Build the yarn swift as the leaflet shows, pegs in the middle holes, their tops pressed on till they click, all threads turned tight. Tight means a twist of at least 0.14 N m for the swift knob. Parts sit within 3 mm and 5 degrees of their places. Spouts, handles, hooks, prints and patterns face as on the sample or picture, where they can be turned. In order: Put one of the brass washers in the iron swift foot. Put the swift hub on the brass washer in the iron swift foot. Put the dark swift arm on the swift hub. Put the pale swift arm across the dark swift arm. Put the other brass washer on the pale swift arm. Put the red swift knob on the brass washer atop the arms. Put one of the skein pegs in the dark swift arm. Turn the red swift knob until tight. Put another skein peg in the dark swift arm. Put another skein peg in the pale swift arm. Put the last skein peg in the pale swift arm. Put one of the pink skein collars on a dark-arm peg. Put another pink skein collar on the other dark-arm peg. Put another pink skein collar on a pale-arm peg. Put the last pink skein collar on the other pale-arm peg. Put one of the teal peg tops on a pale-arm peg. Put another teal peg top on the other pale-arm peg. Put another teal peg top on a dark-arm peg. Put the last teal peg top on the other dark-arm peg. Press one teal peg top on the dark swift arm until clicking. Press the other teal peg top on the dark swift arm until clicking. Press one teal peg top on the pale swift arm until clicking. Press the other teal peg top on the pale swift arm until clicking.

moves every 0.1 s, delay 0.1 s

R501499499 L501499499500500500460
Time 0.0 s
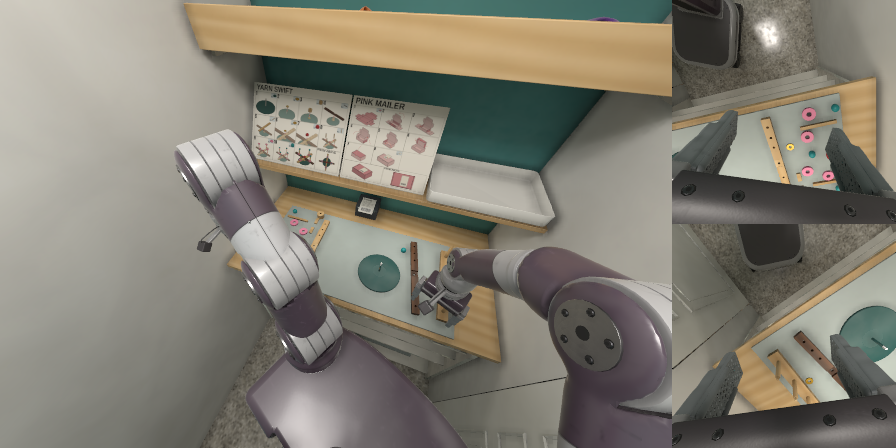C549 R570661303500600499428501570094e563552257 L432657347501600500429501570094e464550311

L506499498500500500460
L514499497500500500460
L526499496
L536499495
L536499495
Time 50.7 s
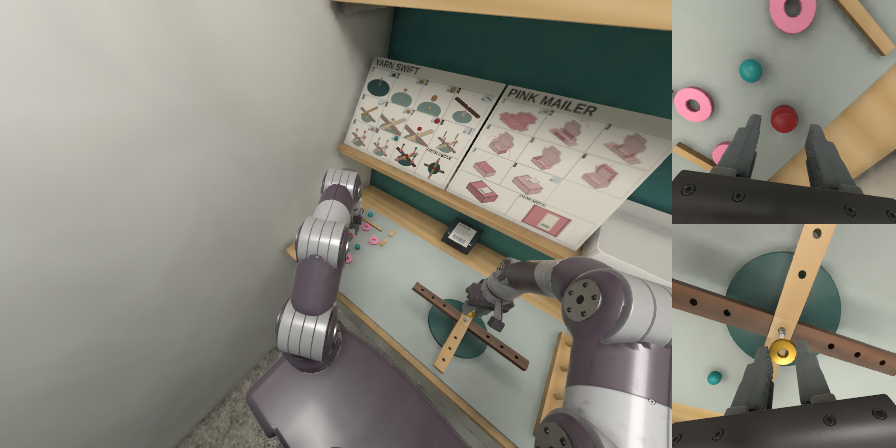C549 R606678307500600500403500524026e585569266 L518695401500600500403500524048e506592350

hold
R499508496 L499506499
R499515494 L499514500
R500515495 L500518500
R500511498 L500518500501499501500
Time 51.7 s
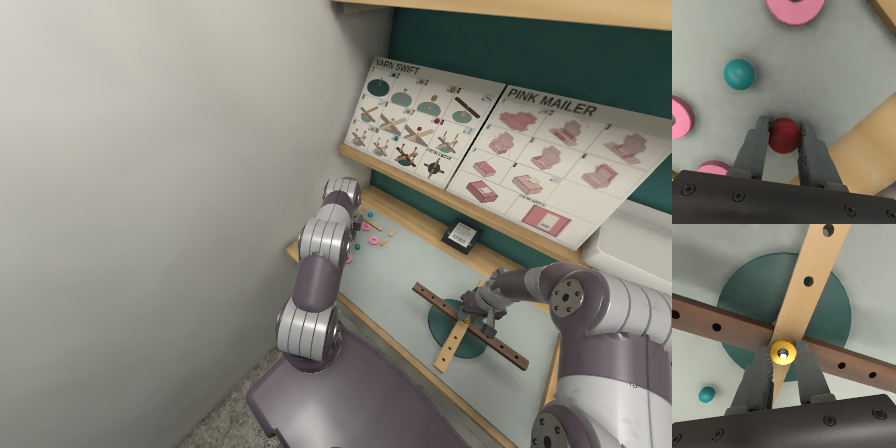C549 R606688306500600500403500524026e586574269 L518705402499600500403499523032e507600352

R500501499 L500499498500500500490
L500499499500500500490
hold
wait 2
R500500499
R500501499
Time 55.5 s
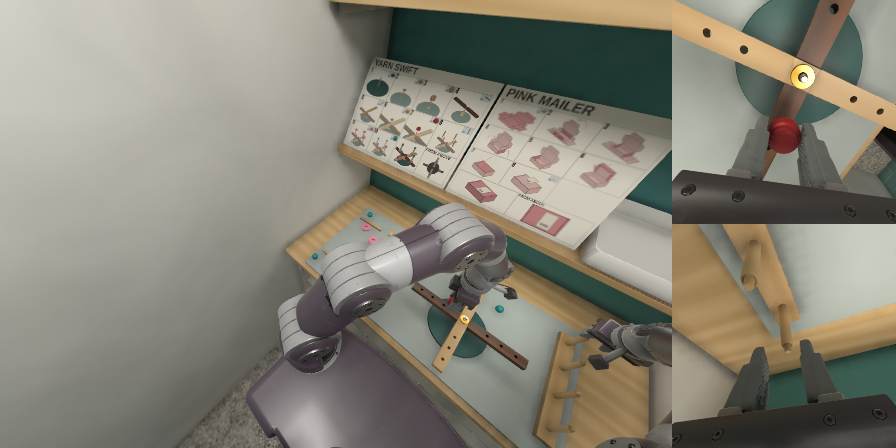C549 R683677287535590526440500580034e616580247 L598678311499600501453500412032e549574297

L516496481499492499500
L507498491
L502498497
hold
hold
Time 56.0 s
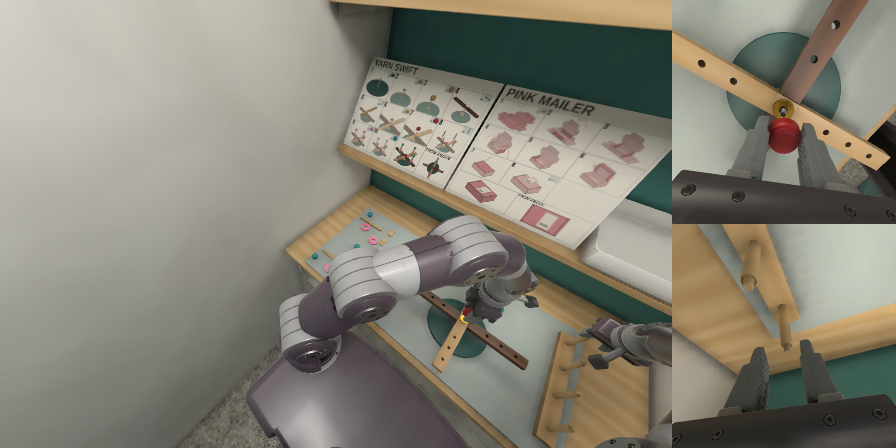C549 R683677287535590526440500580034e616580247 L603677306500600500460500409032e551575294

L498500500500499500500
hold
R498499500 L498499500500500500500
R497498501
hold
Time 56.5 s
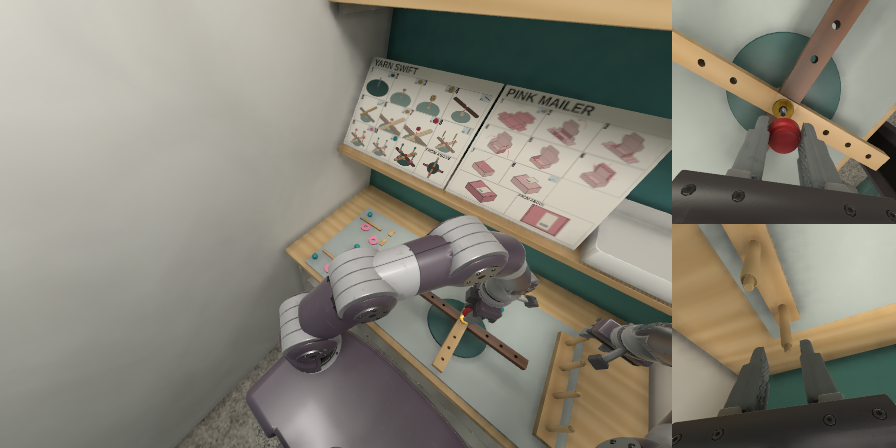C549 R683677287535590526440500580034e616580247 L603677306500600500460500408032e551576294

L499499500
hold
hold
L500505500
L502510500
L503512499
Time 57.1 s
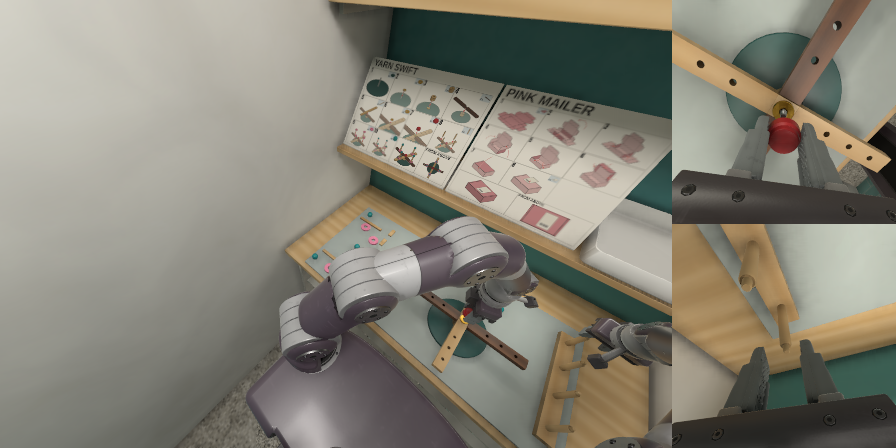C549 R683677287535590526440500580034e616580247 L603679306500600500460500408032e551576294

L503511499
L501507500
hold
hold
hold
hold
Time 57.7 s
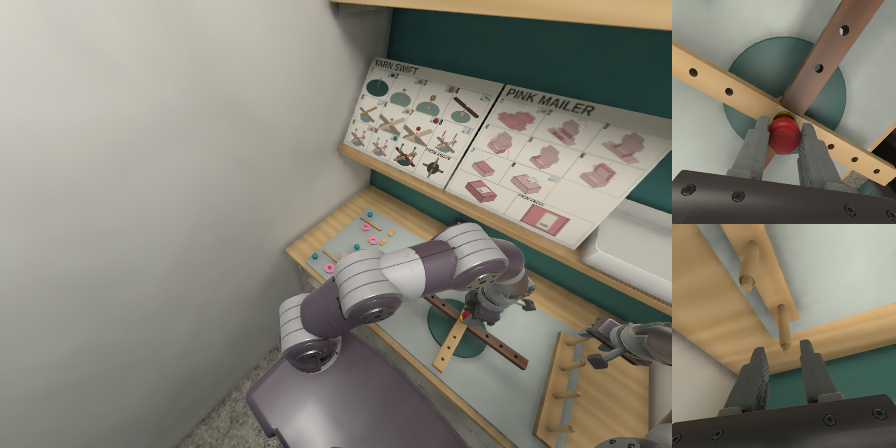C549 R683677287535590526440500580034e615580247 L604683306500600500460500408032e553580295

hold
L498499500
L497499501
hold
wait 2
R501505502 L499501499
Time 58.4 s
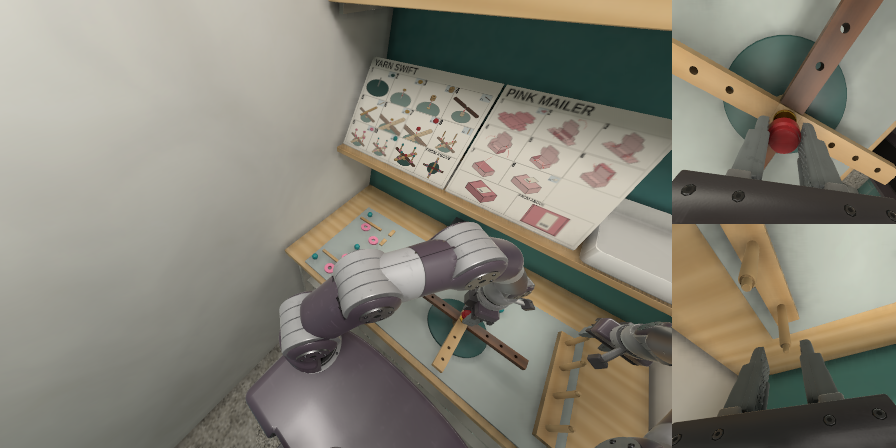C549 R683677287535590526440500580034e615580247 L604683306500600500460500408032e553580295

R504512504 L500502498
R506518506 L500503499
R507520507501500500500 L499504499
R507520507 L498505500
R506517506 L498505500
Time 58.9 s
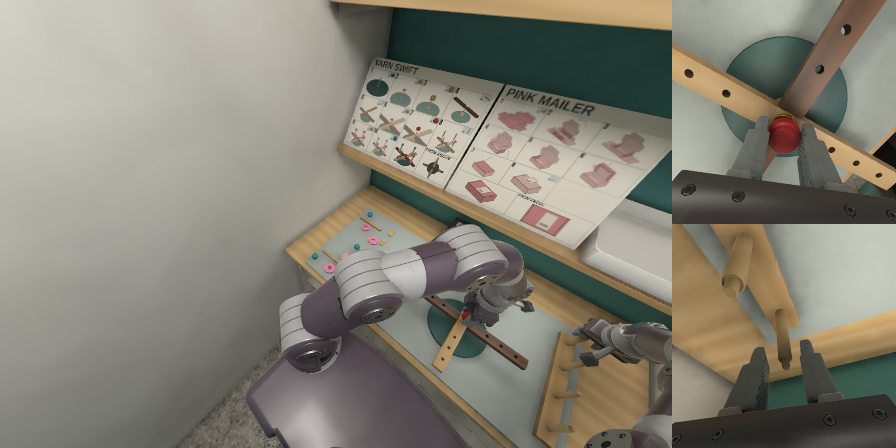C549 R687686290534590526441499580034e619589250 L604685306500600500460500408032e554581294

R504513504 L498503500
R502509502
hold
hold
R499498500
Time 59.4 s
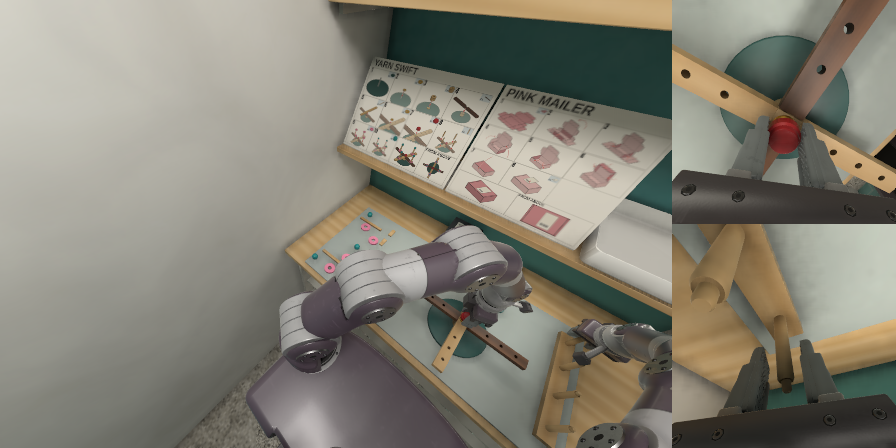C549 R688691292535590526440499580034e621594251 L604686306500600500460500408032e554582295

R499499500500500500465
hold
hold
hold
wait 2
L498501499500515500500
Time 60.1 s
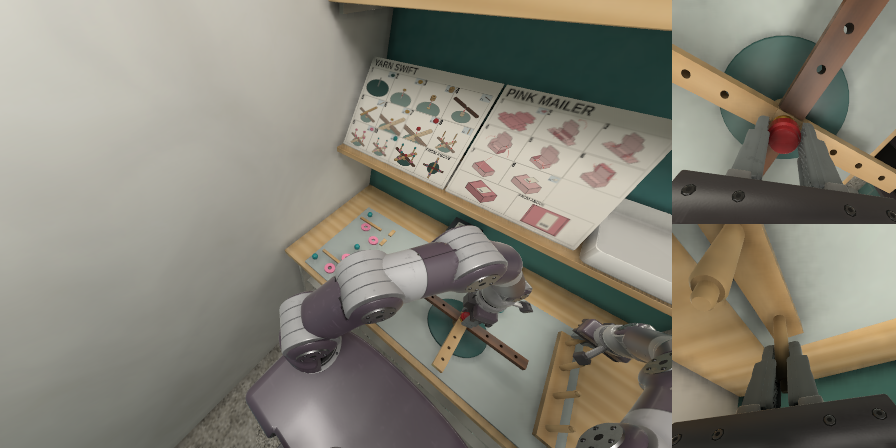C549 R689691292535590526440499580013e621595251 L604686306500600500460500408032e554582295

L498501499500531500500
L498501499500545500500
L498501499500555500500
L498501499500560500500
L498501499501560500500
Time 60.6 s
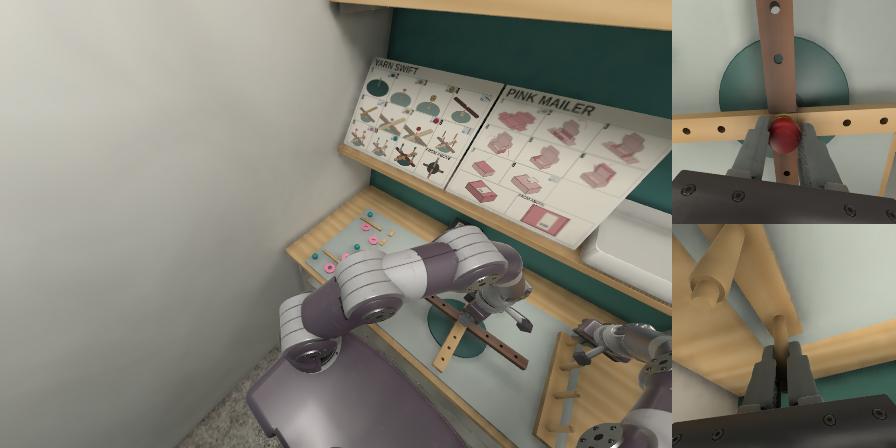C549 R689691292535590526440499580013e621595251 L604686306500600500410500456032e554582295

L498501499501560500500
L498501499500561500500
L498501499500561500500
L498501500500561500500
L498501500500561501500
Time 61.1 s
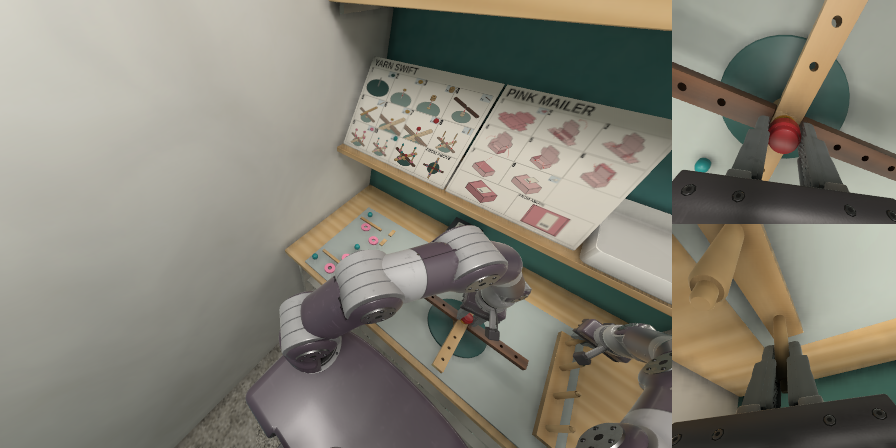C549 R689691292535590526440499580013e621595251 L604686306500600500420500560032e554582294

L498501500500561500500
L498501500500561500500
L498501500501560500500
L498501500501560500500
L498501500501561500500
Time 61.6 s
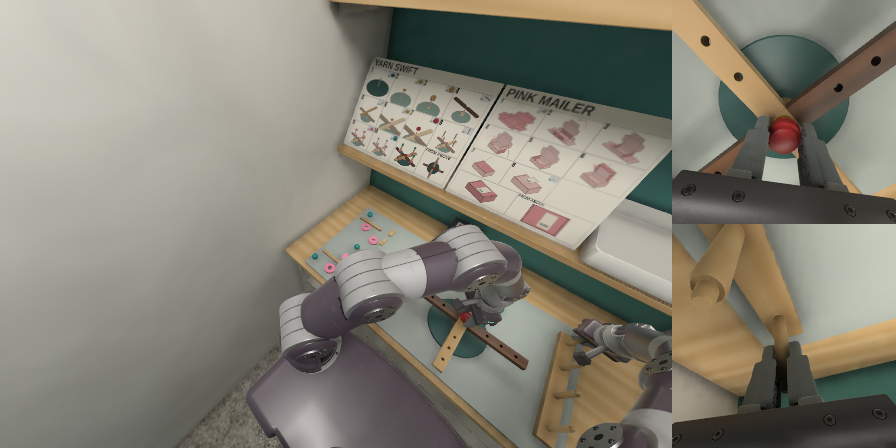C549 R689691292535590526440499580013e621595251 L604686306500600500517500599032e554582295

L499501500501561500500
L499501500501561500500
L499501500501560500500
L499501500501560500500
L499501500501561500500
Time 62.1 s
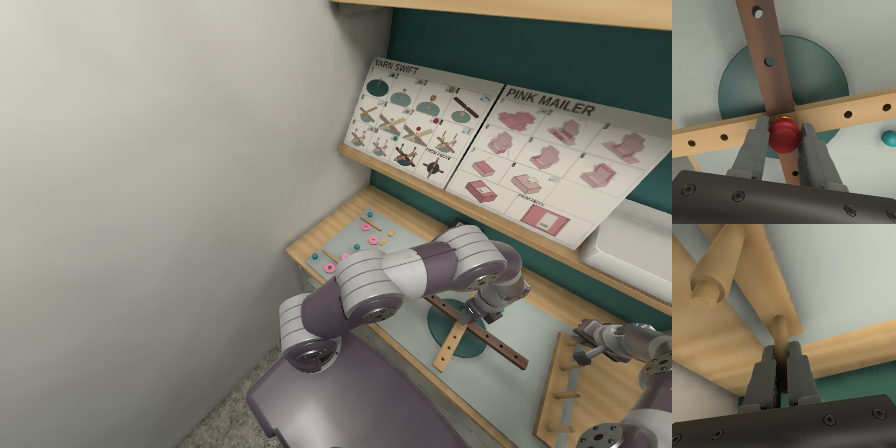C549 R689691292535590526440499580013e621594251 L604686306500600500595500530032e554582295

L499501499501561500500
L499501499500561500500
L499501499500559500500
L499501499500551500500
L499501499500540500500
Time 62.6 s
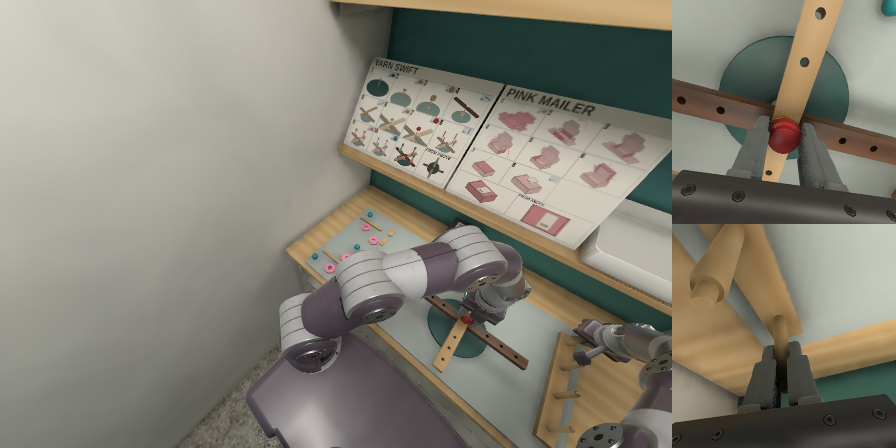C549 R689691292535590526440499580013e621595251 L605686306500600500572500431032e555582295

L498501499500523500500
L498501499500509500500
hold
hold
L498501499500500500510
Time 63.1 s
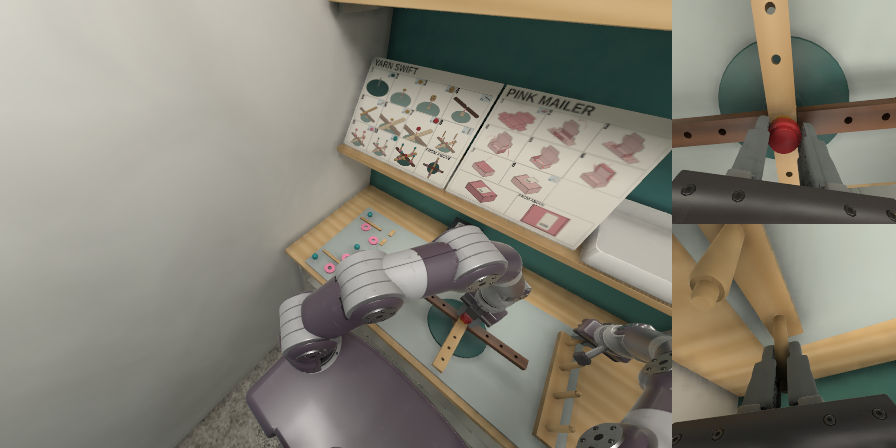C549 R689691292535590526440499580013e621595251 L604686306500600500550500413032e554582295

L498501499500500500509
L499500500
hold
L498499500500498500500
L498499500500486500500
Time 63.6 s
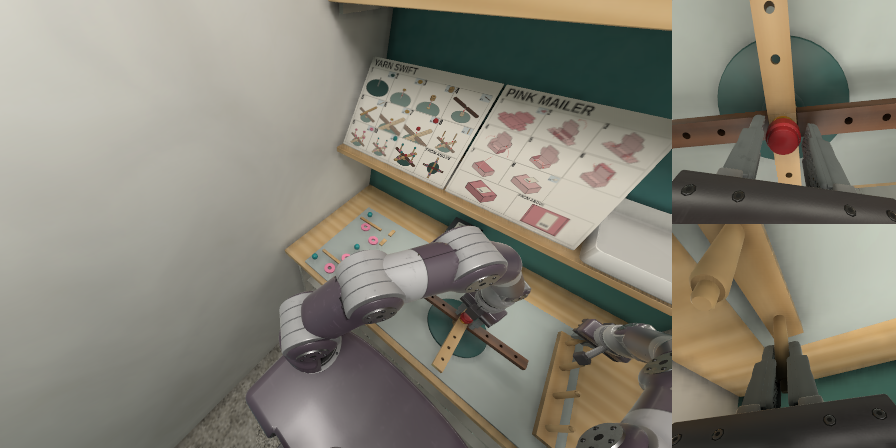C549 R688691292535590526440499580013e621594251 L604687306500600500550500413041e554582295

L499499500500472500500
L499499501500459499500
L498499500500450499500
L498499500500445500500
L498499500500444500500
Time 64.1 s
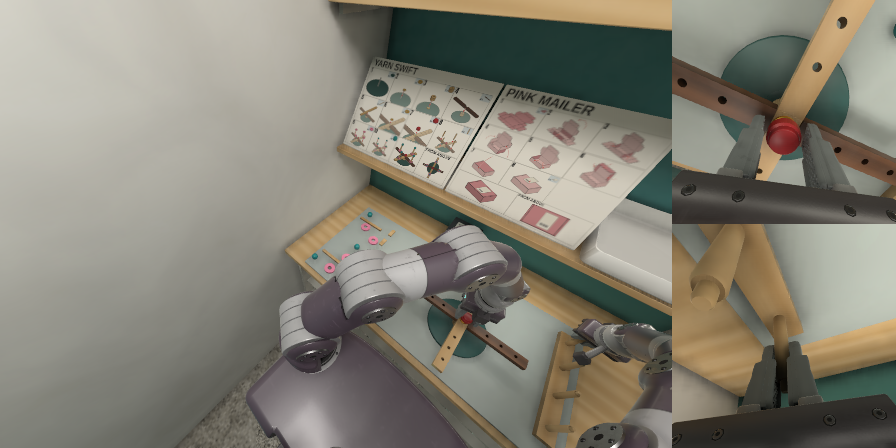C549 R688691292535590526440499580013e621594251 L604687306500600500592500462041e554582295

L498499500500444500500
L498499500500444500500
L498499500500444499500
L498499500500445499500
L498499499499445500500
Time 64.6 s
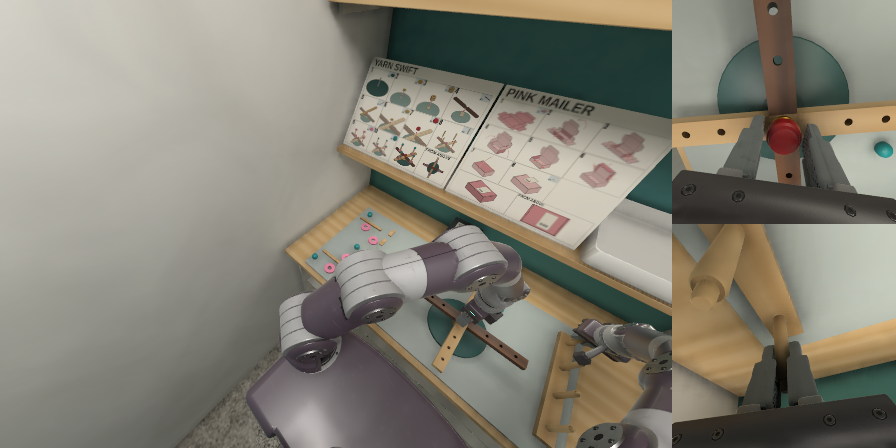C549 R688691292535590526440499580013e621594251 L604687306500600500574499567041e554582295

L498499499499444500500
L498500500500444500500
L498500499500444500500
L499499499500444499500
L499499499500444499500
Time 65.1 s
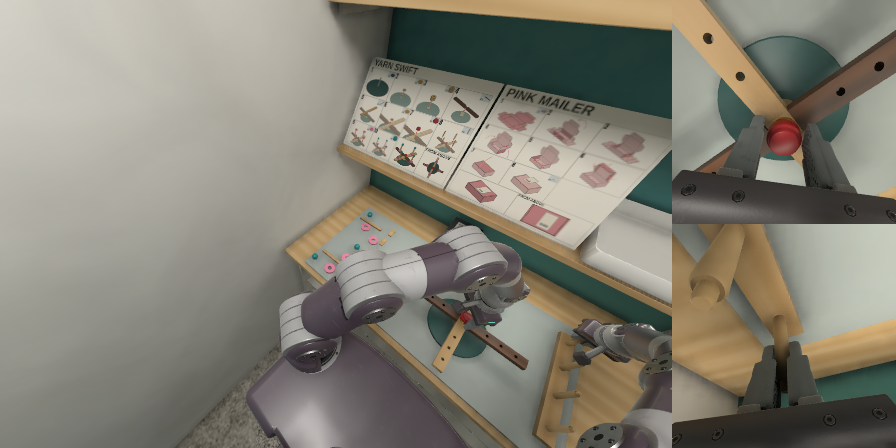C549 R688691292535590526440499580013e621594251 L604687306500600500481500598041e554582295

L499499500499445500500
L499499500499445500500
L499499500500444499500
L499499499500444499500
L499499499500444500500
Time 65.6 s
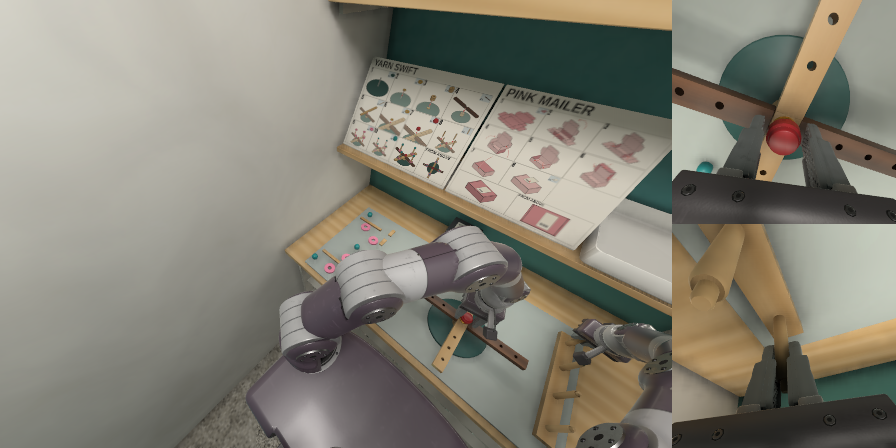C549 R688691292535590526440499580013e621594251 L604687306500600500411500545041e554582295

L499499500500444500500
L499499500500444499500
L499499500500445499500
L499499500499445500500
L499499500499445500500
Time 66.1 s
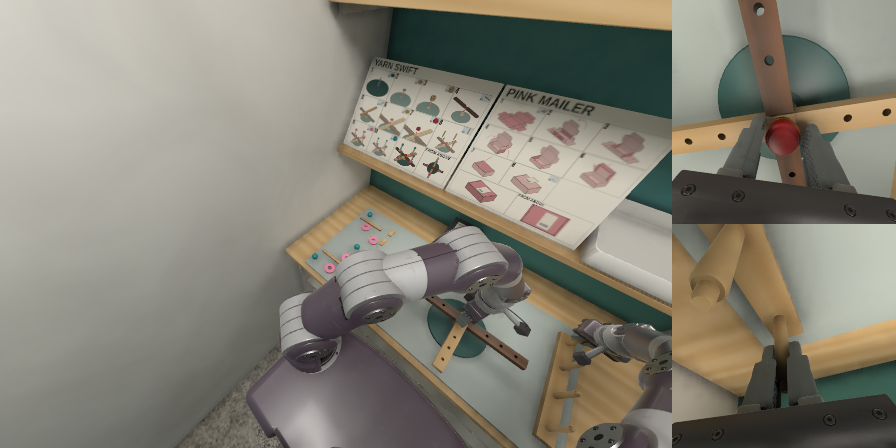C549 R688691292535590526440499580013e621594251 L604687306500600500415500448041e554582294

L499499500500453499500
L499499500501464499460
L499499500500479500500
hold
hold
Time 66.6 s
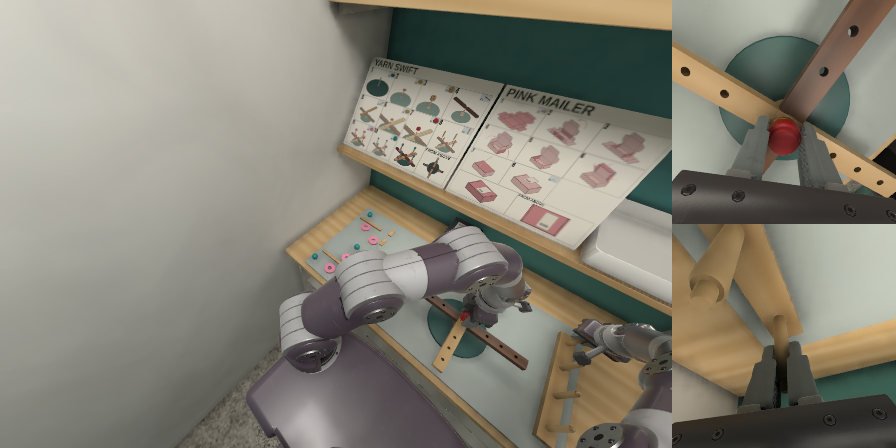C549 R688691292535590526440499580013e621594251 L604687306500600500464500407033e554582294

hold
hold
L498499500500514500500
L498499499500529500500
L498499499500542500500
L498499499500551500500
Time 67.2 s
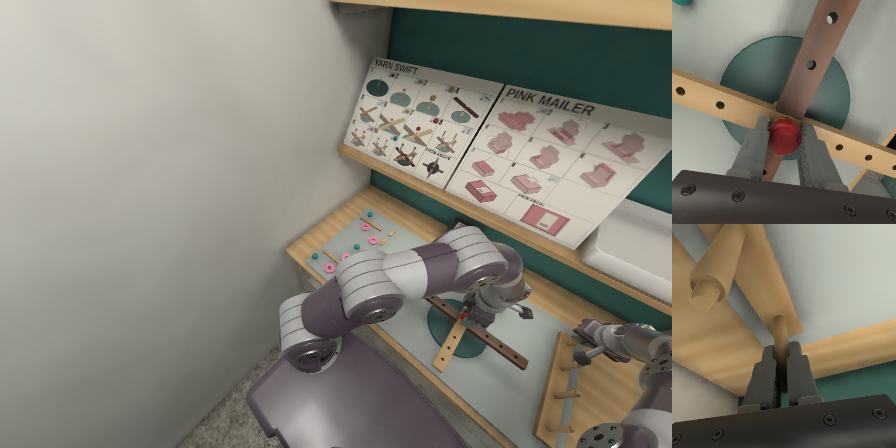C549 R688691292535590526441499580013e621594251 L604687306500600500440500420033e554582294

L498499499500555500500
L498499500500556500500
L498499500500556500500
L498499500501556500500
L498499500501556500500
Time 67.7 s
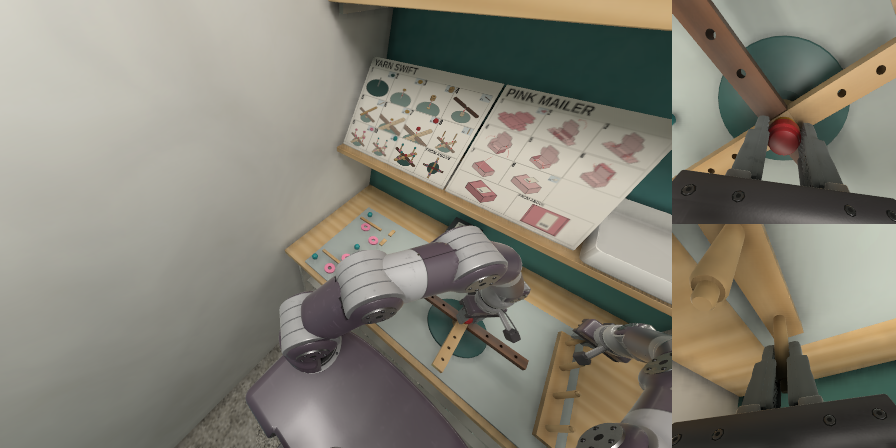C549 R688691292535590526440499580013e621594251 L604687306500600500400500508033e554582295

L498499500500556500500
L498499500500556500500
L498499500501556500500
L498499500501556500500
L498499500501555500500
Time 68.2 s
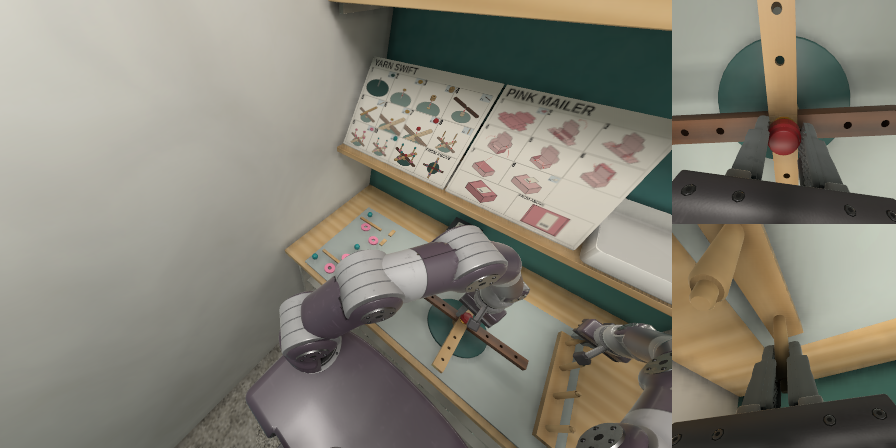C549 R688691292535590526440499580013e621594250 L604687306501600500455501589033e554582294

L499499500501556501500
L499499500501556501500
L499499500501556500500
L499499500501556499500
L499499500501556500500
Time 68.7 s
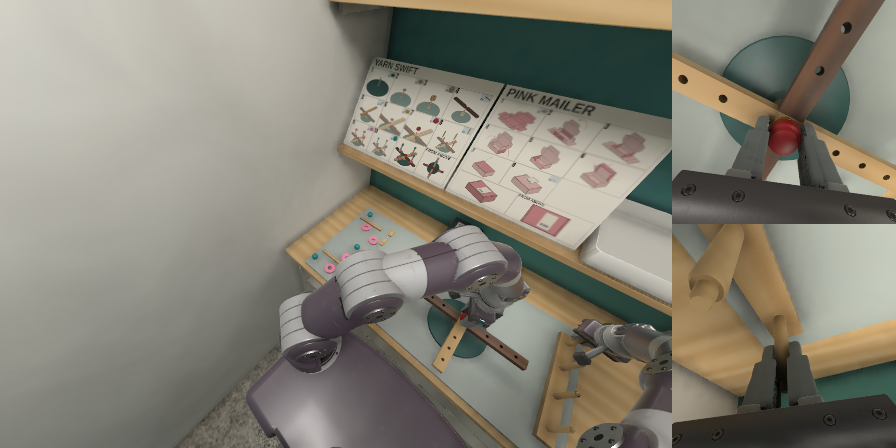C549 R688691291535590526441499580013e621594250 L604687306500600500552500585033e554582295

L499499500501556500500
L499499500500556500500
L499499500500556500500
L499499499500556500500
L499499499500556500500
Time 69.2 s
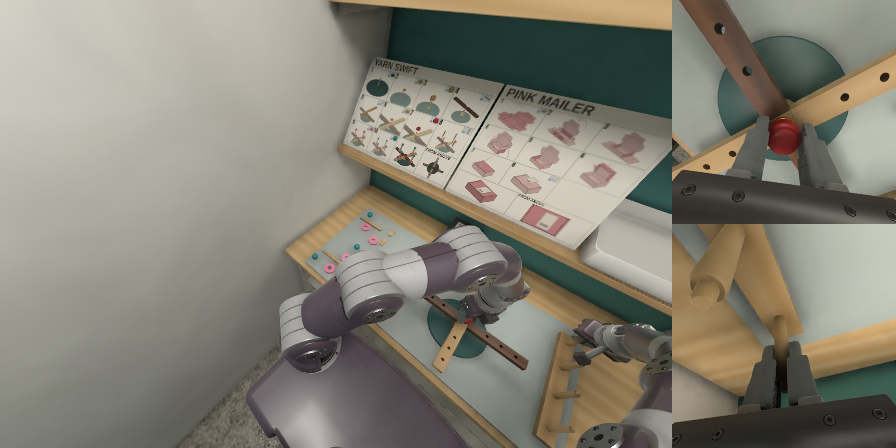C549 R688691292535590526440499580013e621594250 L604687306500600500600500500033e554582295

L499500499500556500500
L499500499500555500500
L499499499500547500500
L498499499500537500510
L498499499500521500508
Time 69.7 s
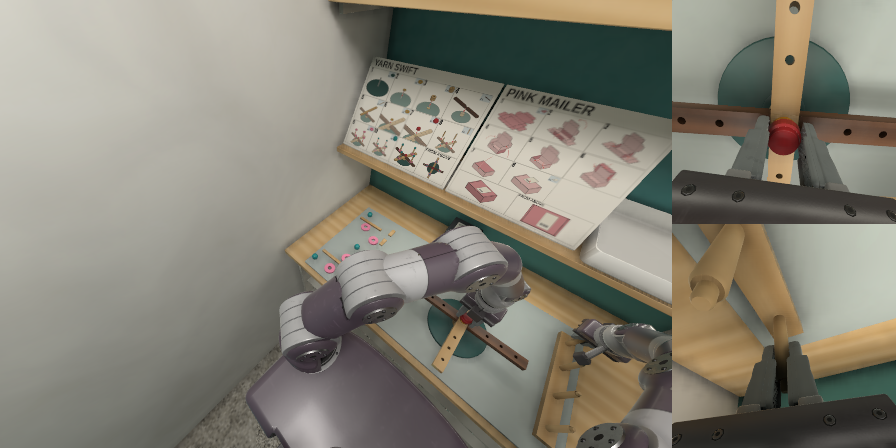C549 R688691292535590526440499580013e621594250 L604687306500600500555500416034e555582295

hold
L499499500
hold
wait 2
L499499500500487500500
L498499500500472500500
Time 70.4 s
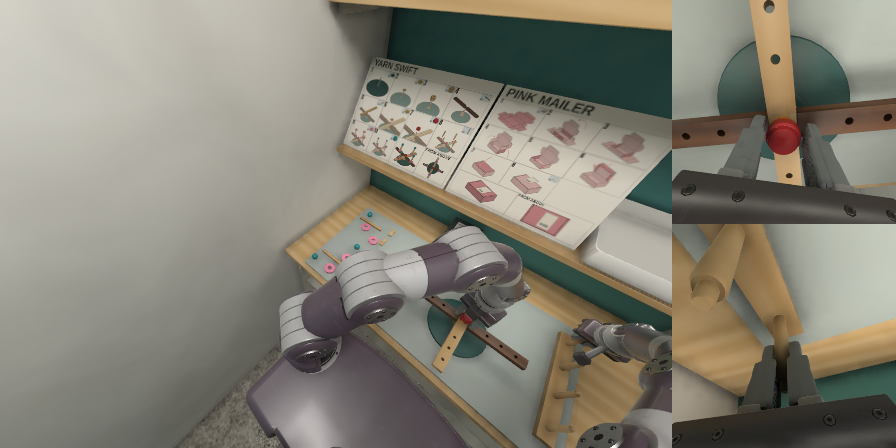C549 R688691292535590526440499580013e621594251 L604687306500600500549500413041e555582295

L498499501500458499500
L498499501500449499500
L498499500500445500500
L498499500500444500500
L498499500500444500500
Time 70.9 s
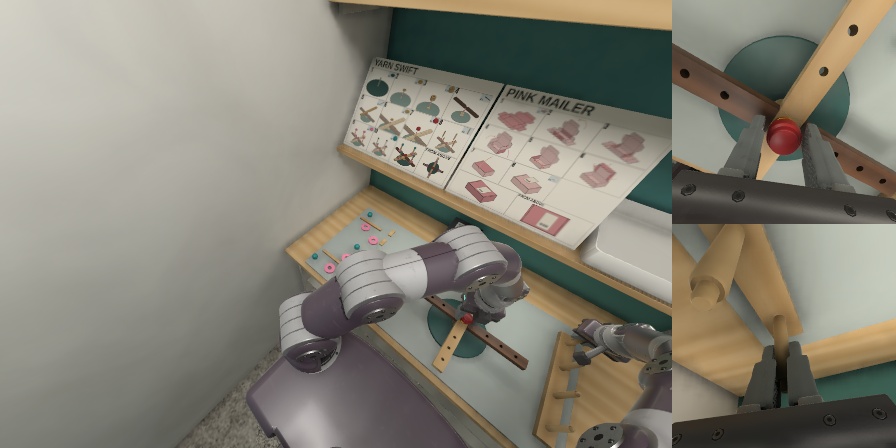C549 R688691292535590526440499580013e621594251 L604687306500600500596500471041e554582295

L498499500500444500500
L498499500500445500500
L498499499500445499500
L498499499500444499500
L498499499499444500500
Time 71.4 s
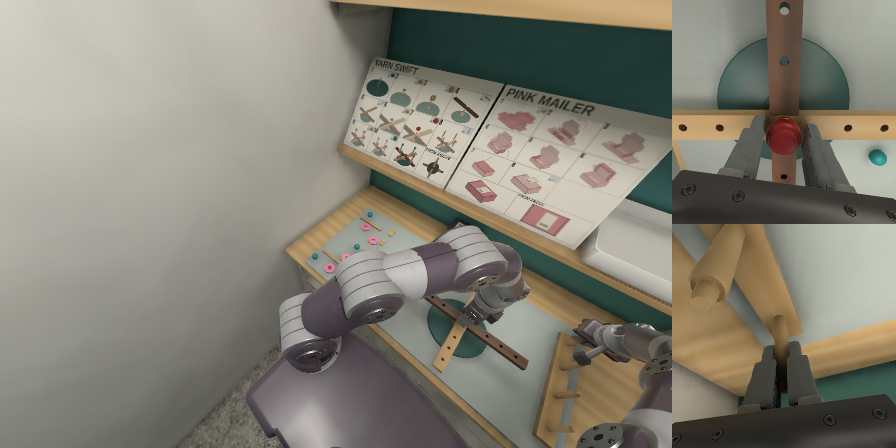C549 R688691292535590526440499580013e621594251 L604687306500600500575500566041e554582295

L498500500499444500500
L499500500500445500500
L499499499500444500500
L499499499500444499500
L499499499500444499500
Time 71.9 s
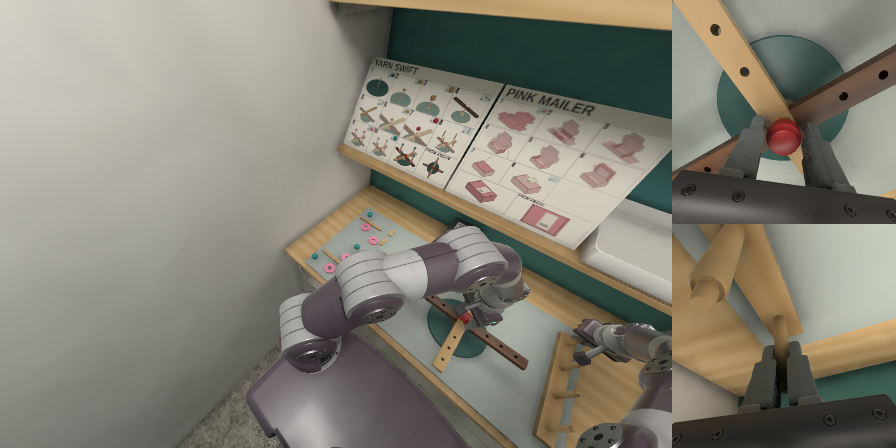C549 R688691292535590526440499580013e621594251 L604687306500600500482500598041e554582295

L498499499500445500500
L499499500499444500500
L499499500499444499500
L499499500500444499500
L499499500500444500500
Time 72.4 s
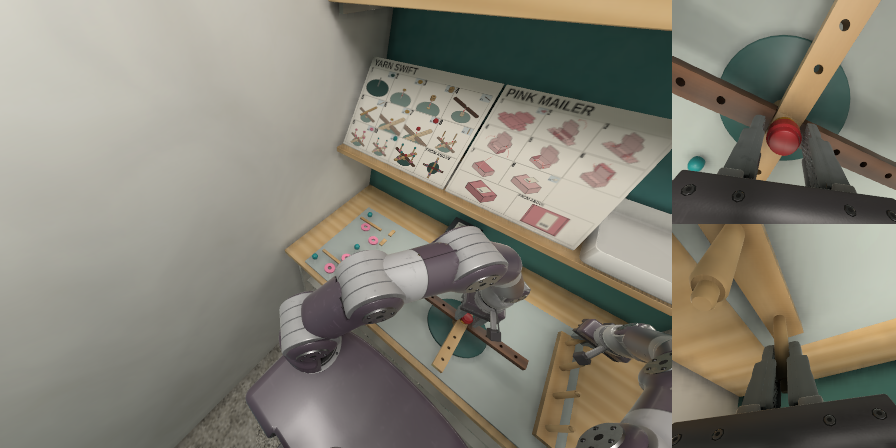C549 R688691292535590526440499580013e621594251 L604687306500600500407500536041e554582295

L499499500500444500500
L499499500500445499500
L499499500500444499500
L499499500500445500500
L499499500500453500500
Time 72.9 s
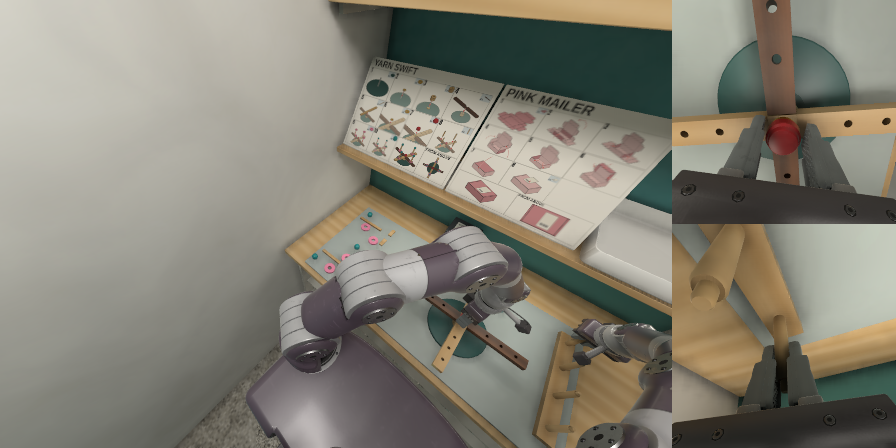C549 R688691292535590526440499580013e621594251 L604687306500600500427500432041e555582295

L499499500500464499460
L499499500500480499500
L499499500500493500500
hold
hold
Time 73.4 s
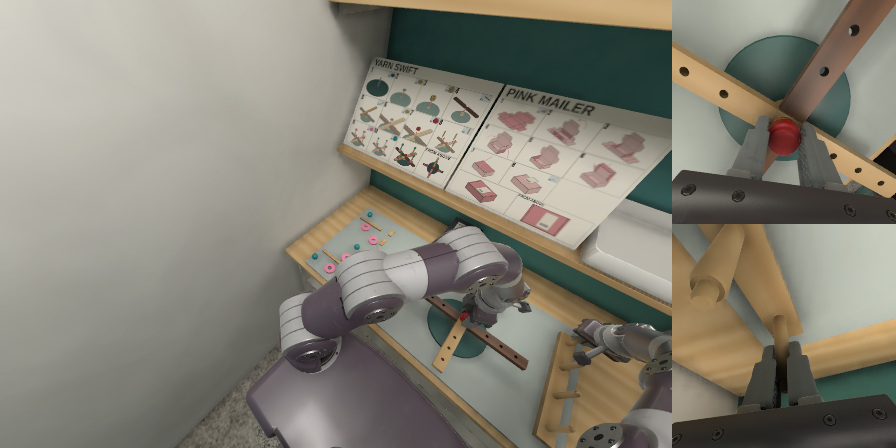C549 R688691292535590526440499580013e621594251 L604687306500600500463500407032e555582295

hold
L498499500500514500500
L498499499500529500500
L498499499500542500500
L498499499500551500500
